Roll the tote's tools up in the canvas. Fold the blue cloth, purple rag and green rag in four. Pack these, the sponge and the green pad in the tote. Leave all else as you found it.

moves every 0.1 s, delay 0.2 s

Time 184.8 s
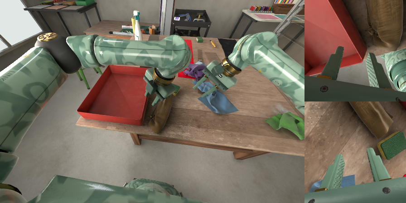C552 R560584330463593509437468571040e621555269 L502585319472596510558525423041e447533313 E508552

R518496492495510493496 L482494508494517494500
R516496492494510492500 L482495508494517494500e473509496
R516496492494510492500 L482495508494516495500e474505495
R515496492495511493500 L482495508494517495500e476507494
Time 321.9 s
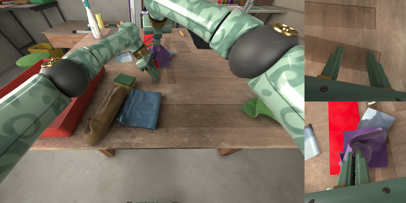C550 R512546389500573568600497504003e557522298 L512582360554583491481501402041e454538299 E500550

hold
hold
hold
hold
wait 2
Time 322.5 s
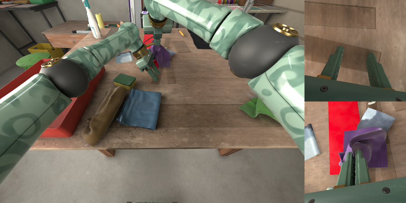C550 R512546389500573568600497504003e557522298 L512582360554583491481501402041e454538299 E500550

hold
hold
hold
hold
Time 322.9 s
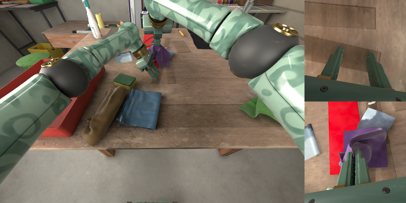C550 R512546389500573568600497504003e557522298 L512582360554583491481501402041e454538299 E500550

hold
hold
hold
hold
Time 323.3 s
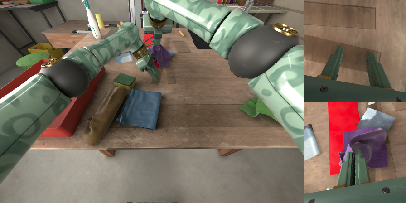C550 R512546389500573568600497504003e557522298 L512582360554583491481501402041e454538299 E500550

R498501501500500503500
R496502502500500506500
R494503503499500509500
R492504503499501511500
